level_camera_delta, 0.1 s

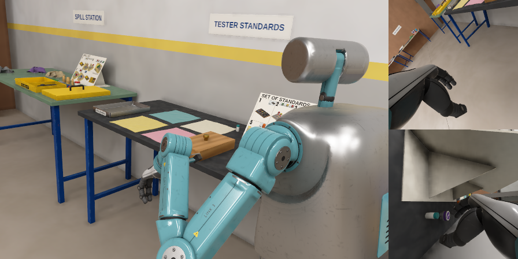R 721 461 1494, -1 81 58, -99 -11 13, 57, tips 15 11 125, 21 83 125, 4 83 125. L -80 494 818, 7 99 -8, 74 -10 -67, 54, tips 15 -12 124, 21 -81 125, 4 -81 126. Base. Camera 548, 2 30 95, 100 -8 0

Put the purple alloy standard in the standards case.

R483504518500500500501t500500500i500500500m500500500 L500500500500500500501t500500500i500500500m500500500 B500500500
